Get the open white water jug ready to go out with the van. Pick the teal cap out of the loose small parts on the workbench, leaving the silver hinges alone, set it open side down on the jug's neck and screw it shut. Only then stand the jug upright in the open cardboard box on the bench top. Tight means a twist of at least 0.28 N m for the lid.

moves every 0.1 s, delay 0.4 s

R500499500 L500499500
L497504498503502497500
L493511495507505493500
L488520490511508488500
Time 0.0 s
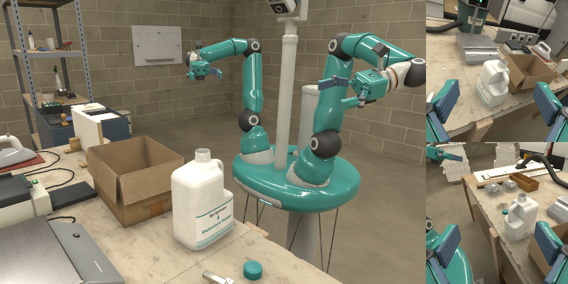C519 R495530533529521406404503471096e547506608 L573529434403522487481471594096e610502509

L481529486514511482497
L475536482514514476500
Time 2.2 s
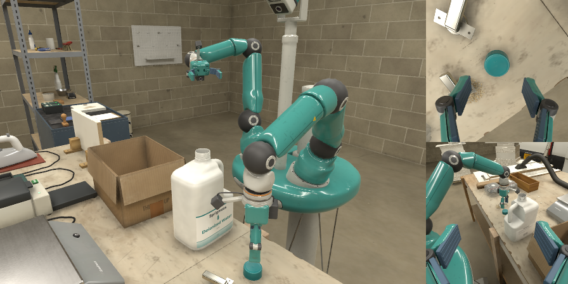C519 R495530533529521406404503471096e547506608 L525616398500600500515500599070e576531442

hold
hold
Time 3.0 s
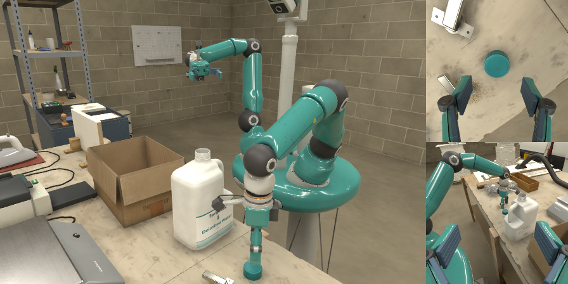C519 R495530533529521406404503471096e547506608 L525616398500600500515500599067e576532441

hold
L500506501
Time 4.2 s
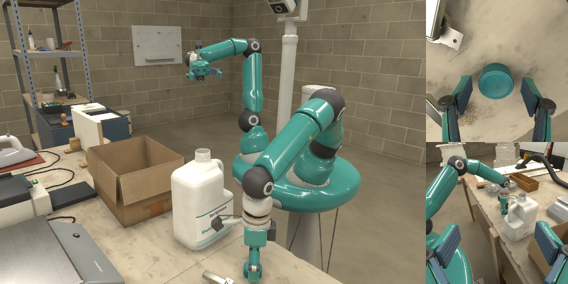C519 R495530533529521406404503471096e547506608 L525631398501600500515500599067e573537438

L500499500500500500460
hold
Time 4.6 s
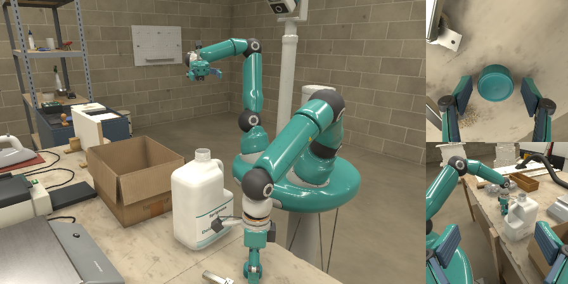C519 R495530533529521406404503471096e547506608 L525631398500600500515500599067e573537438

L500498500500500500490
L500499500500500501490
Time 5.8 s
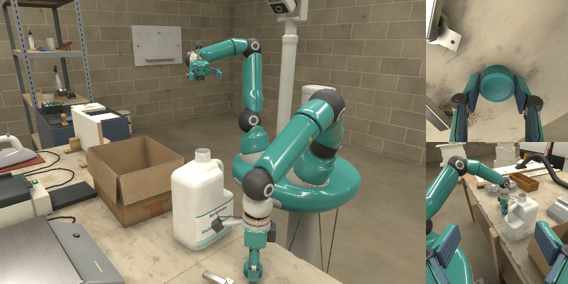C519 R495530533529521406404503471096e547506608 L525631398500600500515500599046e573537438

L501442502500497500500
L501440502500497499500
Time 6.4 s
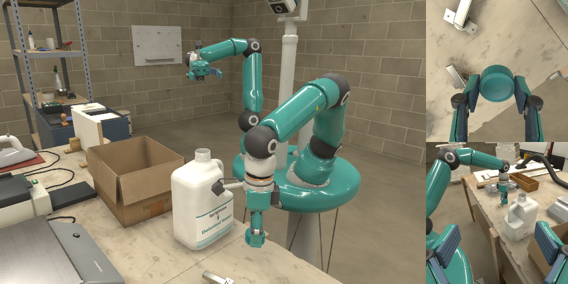C519 R495530533529521406404503471096e547506608 L525603399500600500512500599046e577528444

L488447519500496500500
L480453527500496499500
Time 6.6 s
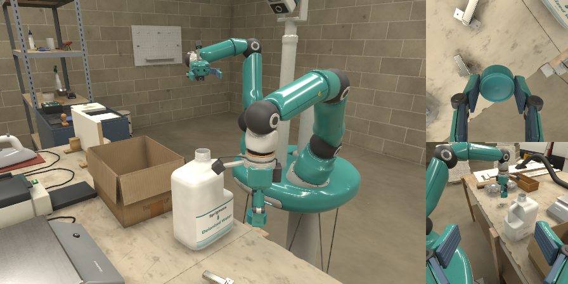C519 R495530533529520406404503471096e547506608 L525589399500600500509500600046e578525447

L473463536500496499500
L468474542500496500500
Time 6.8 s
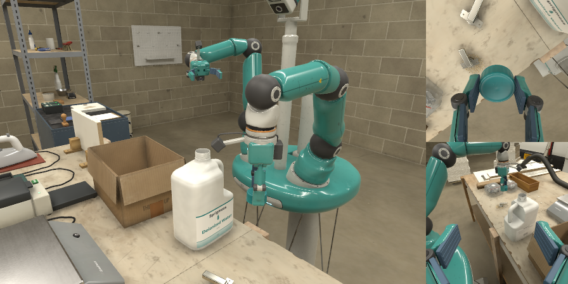C519 R495530533529521406404503471096e547506608 L525576401500600500506500600046e578524449

L465484545501496500500
L465491545501496500500
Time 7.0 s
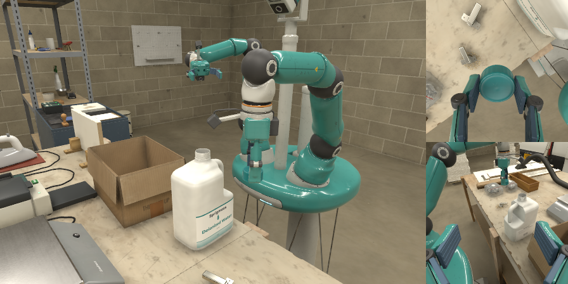C519 R495530533529521406404503471096e547506608 L522565406500600500503500600046e576523451

L468496540500497500500
L472499535500498500500
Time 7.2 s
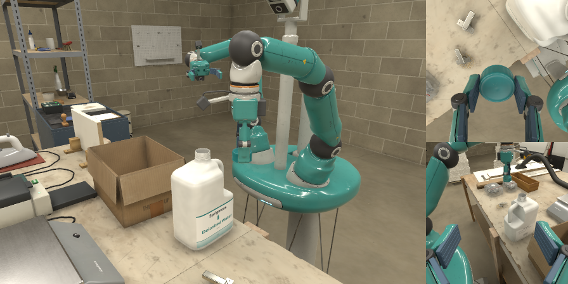C519 R495530533529521406404503471096e547506608 L515558414500600500500500600046e571523454

L478500528
L484500521
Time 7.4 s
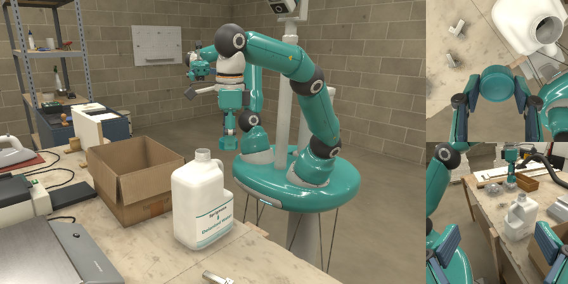C519 R495530533529521406404503471096e547506608 L507555424500600500497500600046e566522458

L491504511
L497507503
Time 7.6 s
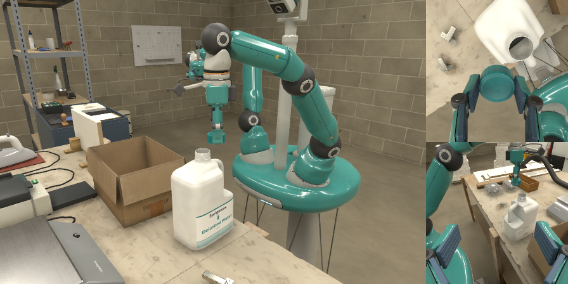C519 R495530533529521406404503471096e547506608 L501554433500600500495500600046e561523462

L501506500
L501503500
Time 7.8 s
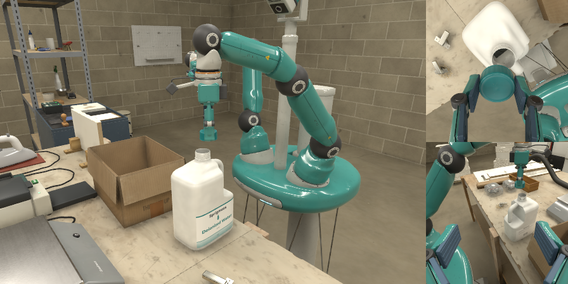C519 R495530533529521406404503471096e547506608 L496555439501600500494500600046e557524465

L501501500
hold
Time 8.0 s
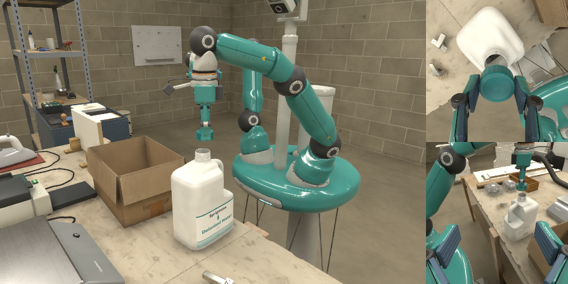C519 R495530533529521406404503471096e547506608 L494556441501600500495500600046e556524467

hold
hold
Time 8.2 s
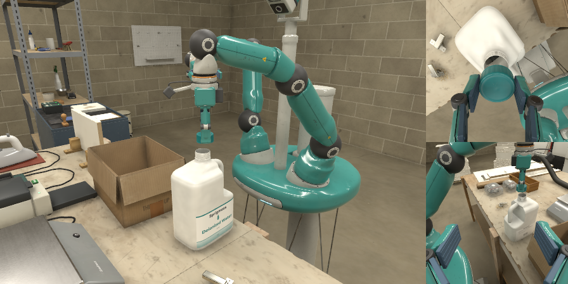C519 R495530533529521406404503471096e547506608 L495557441500600500495500600046e557523466

L497503500
L495507499
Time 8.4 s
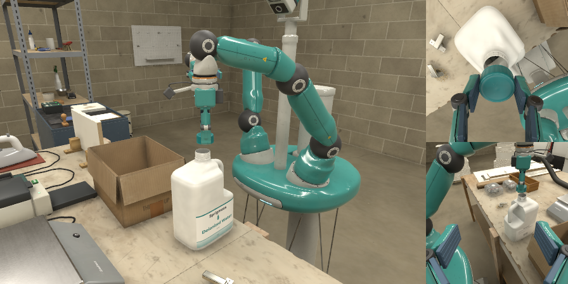C519 R495530533529521406404503471096e547506608 L495558441500600500495500600046e557523466

L496509499
L498508499
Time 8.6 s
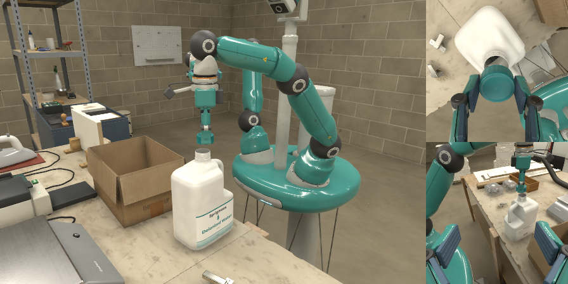C519 R495530533529521406404503471096e547506608 L495558441500600500495500600046e558523466

L499506500
L500504500
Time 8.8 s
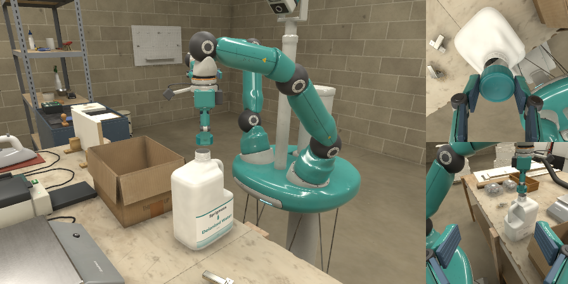C519 R495530533529521406404503471096e547506608 L494559441500600500495500600046e557523466

L500503500
L501502500
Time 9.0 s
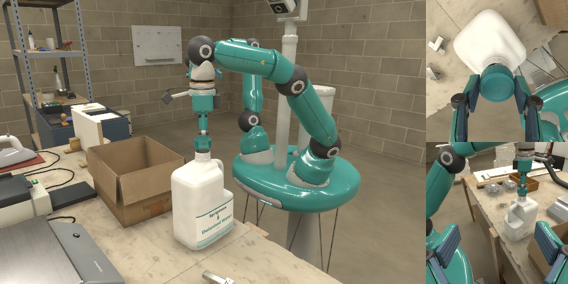C519 R495530533529521406404503471096e547506608 L493561440501600500495500600046e557524466

L501503500
L500503501
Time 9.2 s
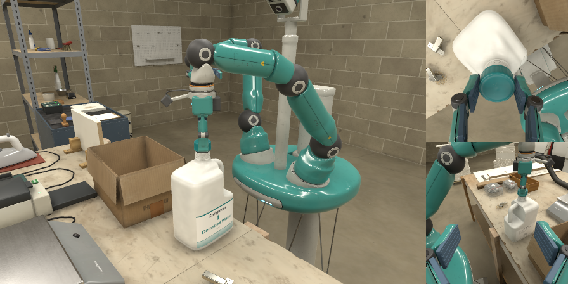C519 R495530533529521406404503471096e547506608 L493563440500600500495500600046e557524466

L500502501
hold
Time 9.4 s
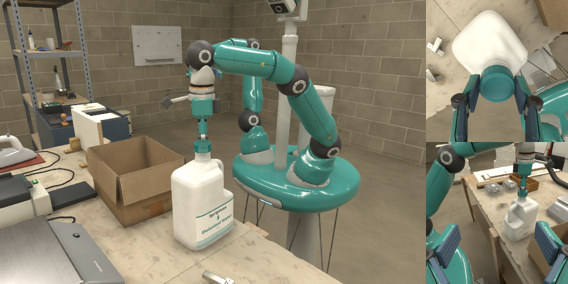C519 R495530533529521406404503471096e547506608 L493564440500600500495500600046e557524465

hold
hold
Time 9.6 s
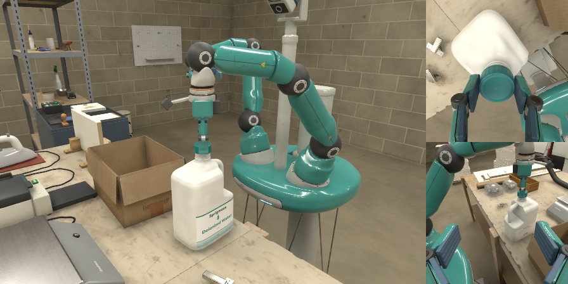C519 R495530533529521406404503471096e547506608 L493565440500600500495500600046e558523465

L500503500
L500507500
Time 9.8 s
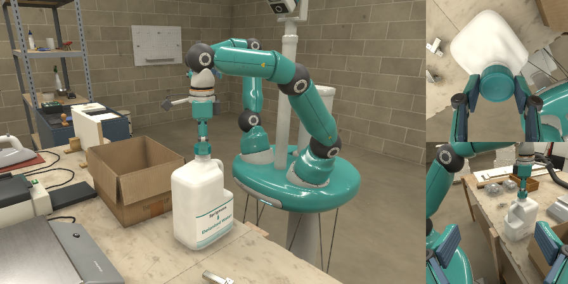C519 R495530533529521406404503471096e547506608 L493565440500600500495500600046e558523465

L501507500
L501506500500502500500
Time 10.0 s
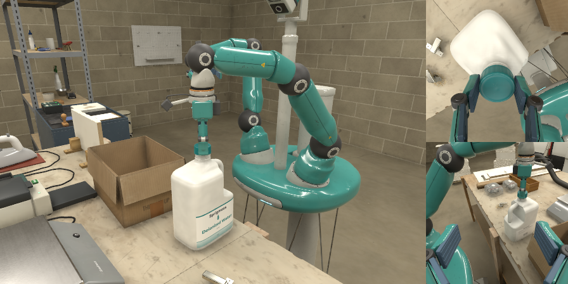C519 R495530533529521406404503471096e547506608 L493565440500600500495500600046e558523465

L500504500500516500500
L500504500500533500500
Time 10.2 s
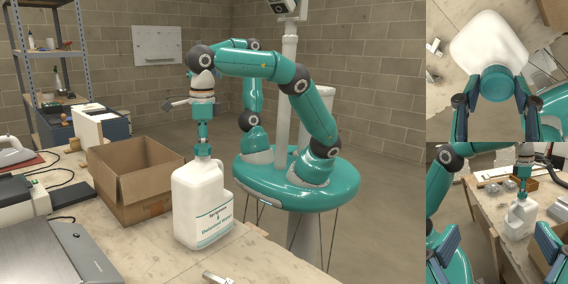C519 R495530533529521406404503471096e547506608 L493567440500600500495500600046e558523465

L500504500500544500500
L500505501500550500500
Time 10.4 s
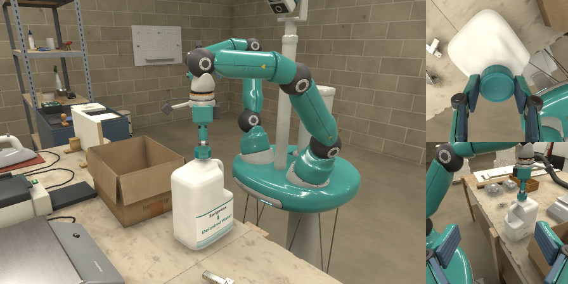C519 R495530533529521406404503471096e547506608 L493568440500600500495500600046e559523465

L500505501500552500500
L500505501500552500500
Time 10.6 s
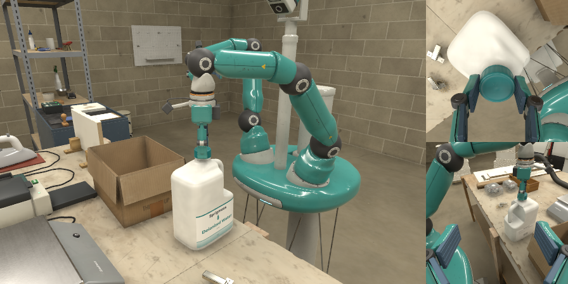C519 R495530533529520406404503471096e547506608 L493568440500600500511500599046e559523465

L501505501500553500500
L501506501500553500500
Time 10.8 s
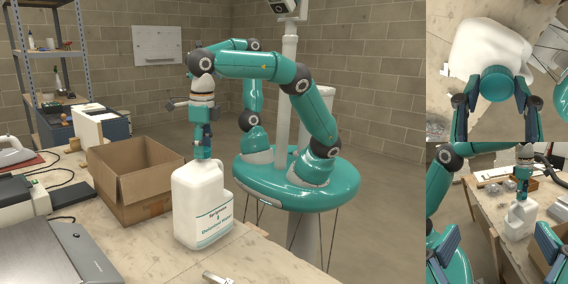C519 R495530533529521406404503471096e547506608 L493568440500600500545500589046e559523465

L501506501500553500500
L501506502500553500500
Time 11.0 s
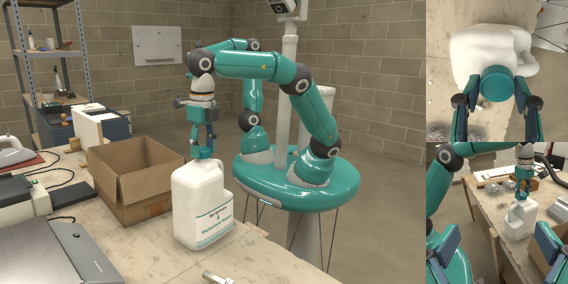C519 R495530533529521406404503471096e547506608 L493568440500600500576500565046e559523465

L501506501501553500500
L502507501501553499500
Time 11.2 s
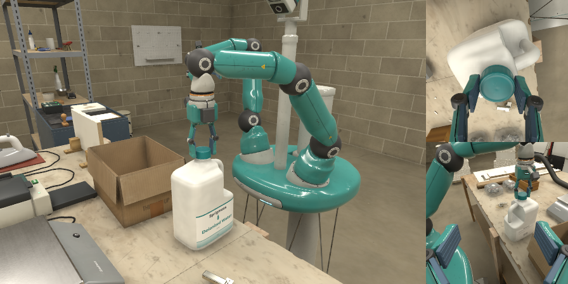C519 R495530533529521406404503471096e547506608 L493568440500600500595500531046e559523465

L502507501501553499500
L502507501501553499500
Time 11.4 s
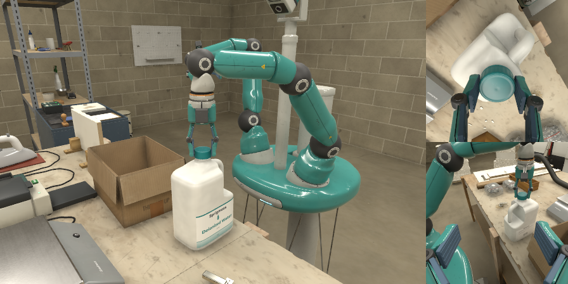C519 R495530533529520406404503471096e547506608 L493568440500600499600500492046e559523465

L503507501501552499500
L503507501501552499500
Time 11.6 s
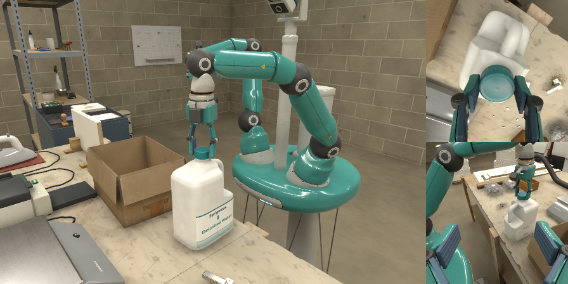C519 R495530533529520406404503471096e547506608 L492568440500600499589500454046e559523465

L503508501500553499500
L503508500500553499500
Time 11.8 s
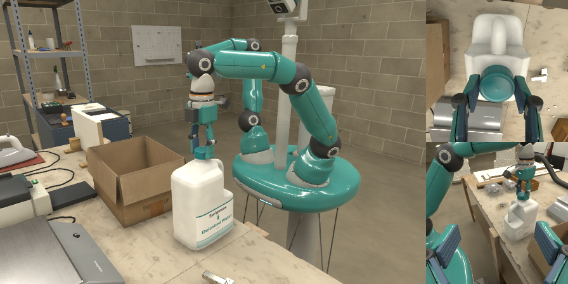C519 R495530533529520406404503471096e547506608 L492568440500600499564500423046e559523465

L503508500500553498500
L503508500500553498500
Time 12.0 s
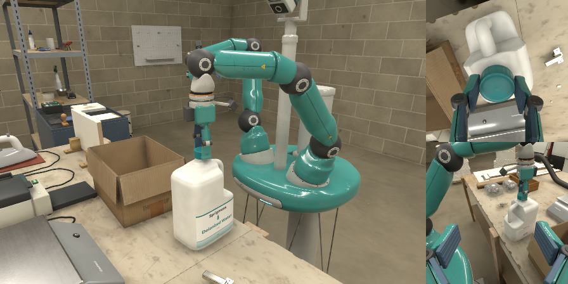C519 R495530533529520406404503471096e547506608 L492568440499600500529500404046e559523465

L503509500500553499500
L503509499500552499500
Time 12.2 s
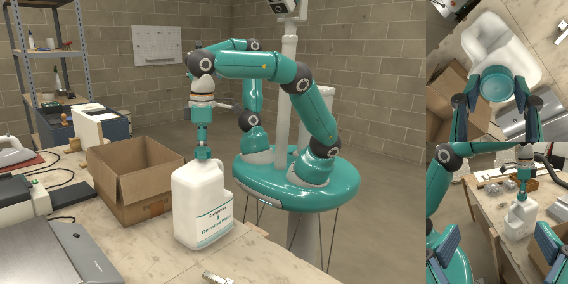C519 R495530533529520406404503471096e547506608 L492569440499600500490499401046e560522465

L502509499500552499500
L502509499499551499500
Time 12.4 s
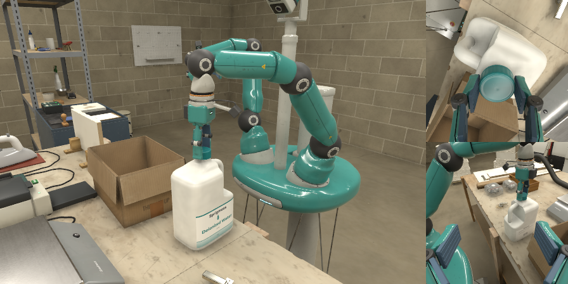C519 R495530533529520406404503471096e547506608 L492569440499600500452499412046e559523465

L502509499499544499500
L502509499500535499500
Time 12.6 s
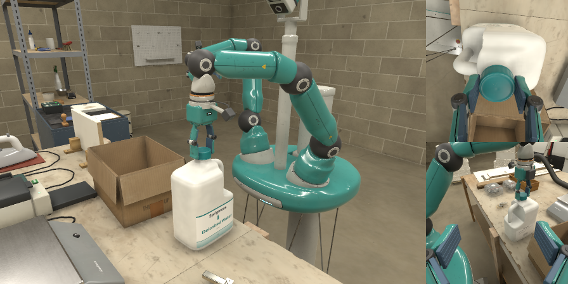C519 R495530533529520406404503471096e547506608 L492569440499600500422499438046e560522465

L502509499500521499500
hold
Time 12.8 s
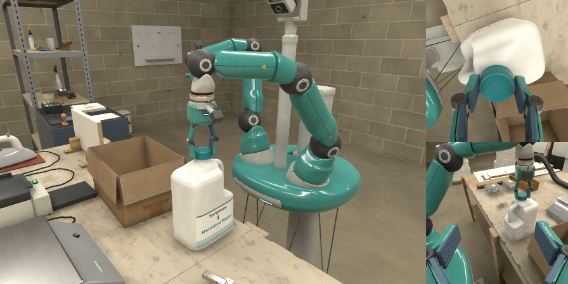C519 R495530533529520406404503471096e547506608 L492569440499600500404499472046e559523465

L500509498500504498500
hold
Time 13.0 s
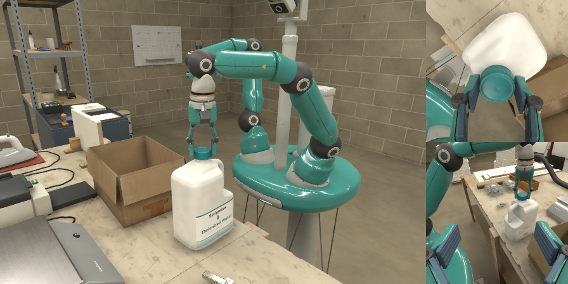C519 R495530533529520406404503471096e547506608 L493569440499600500400499500046e560522465

hold
L501504500500501499510
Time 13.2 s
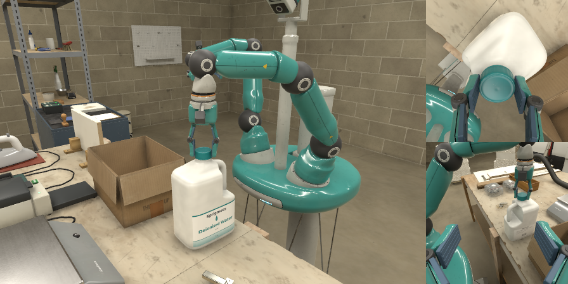C519 R496530533529520406404503471096e547506608 L493569441499600500401499510046e560522465

L502500501500500500524
L502499501
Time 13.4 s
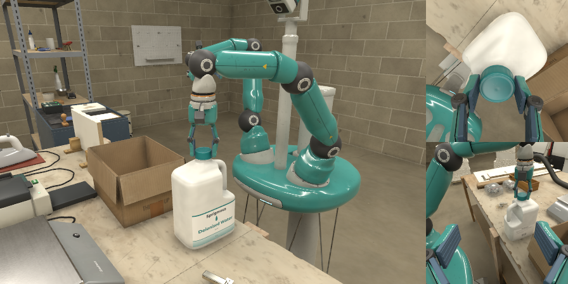C519 R496530533529520406404503471096e547506608 L493569440499600500401499511046e560522465

hold
hold
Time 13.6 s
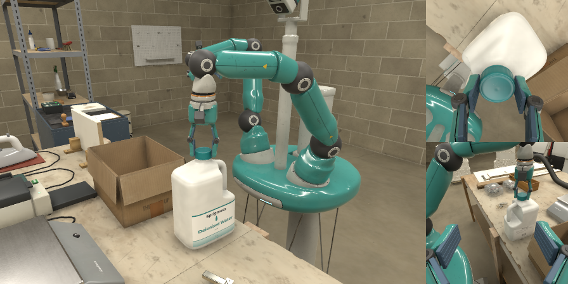C519 R496530533529520406404503471096e547506608 L493569440499600500401499511046e560522465

L500499500499500500500
L500499500493500500500
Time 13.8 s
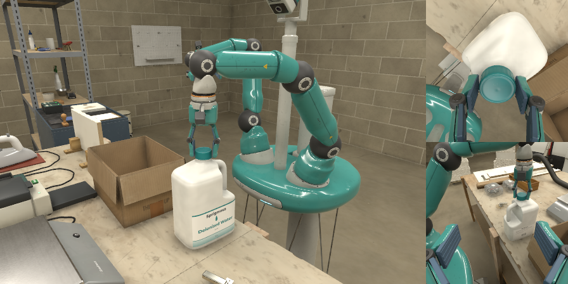C519 R495530533529521406404503471096e547506608 L493569440499600500401499510054e561522465

L500499500486499501500
L500498501480499501500
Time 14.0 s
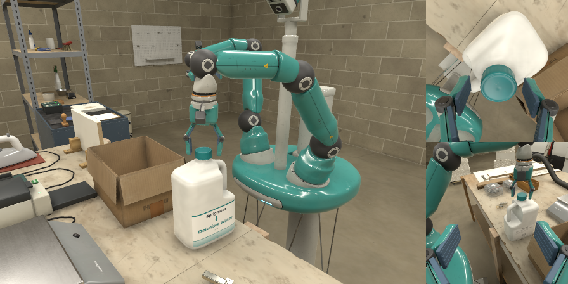C519 R495530533529521406404503471096e547506608 L494569441499600500401499511070e561521465

L501499501476498501500
L501500500475498501500
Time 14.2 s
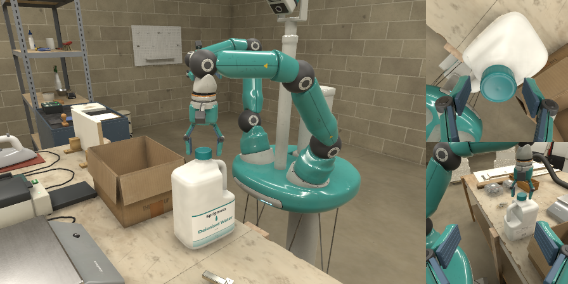C519 R495530533529521406404503471096e547506608 L493569440499600498401499511070e561521465

L500500500474498501500
L500499500474498501500
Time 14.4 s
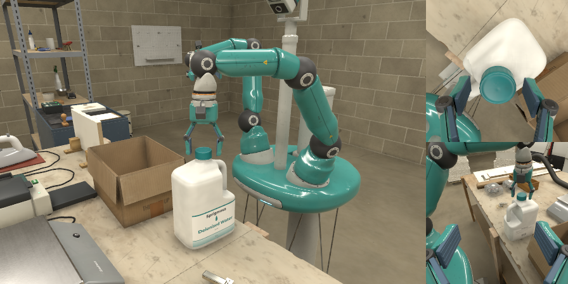C519 R495530533529521406404503471096e547506608 L493569440498599485400500510070e563519467

L500498500474498501500
L500499500475498501500
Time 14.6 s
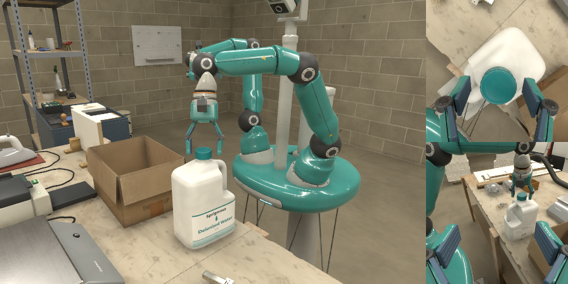C519 R495530533529521406404503471096e547506608 L494569441498594467400501508070e565516471

L500500500476498501500
L500499500478499501500
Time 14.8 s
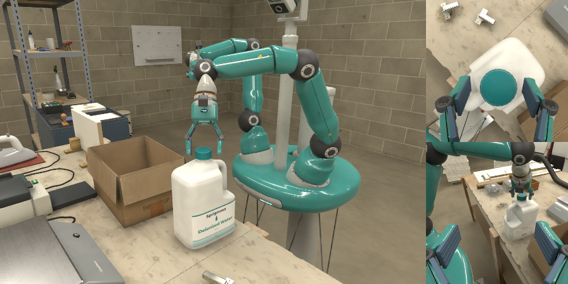C519 R495530533529521406404503471096e547506608 L493569441498586449400501507070e566514474

L500498500481499501500
L501499500485499501500
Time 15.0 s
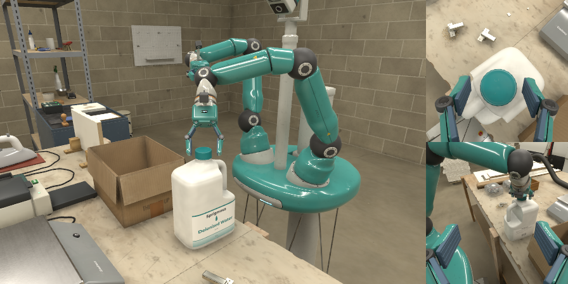C519 R495530533529521406404503471096e547506608 L493569441498574433400501505070e566513477

L501499499488499501500
hold
